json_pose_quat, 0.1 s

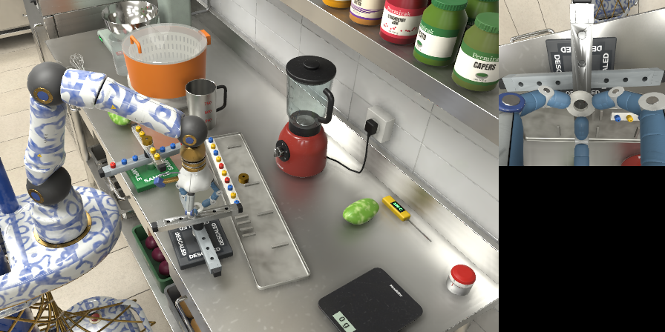R 381 -236 149, 0 0 -100, 65 76 0, 29, tips 0 -24 133, 19 11 132, -18 10 133. Base. Camera 27 -1113 1107, 38 65 -65, 87 -49 2
{"arm": {"position": [0.381, -0.236, 0.149], "rotation": [0.000, -0.348, -0.938, 0.001], "gripper": 0.029, "thumb": [0.000, -0.024, 0.133], "index": [0.019, 0.011, 0.132], "middle": [-0.018, 0.010, 0.133]}, "base": [0.000, 0.000, 0.000]}

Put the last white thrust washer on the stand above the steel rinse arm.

{"arm": {"position": [0.382, -0.235, 0.147], "rotation": [0.000, -0.348, -0.938, 0.005], "gripper": 0.014, "thumb": [0.000, -0.020, 0.132], "index": [0.015, 0.007, 0.130], "middle": [-0.014, 0.008, 0.130]}}
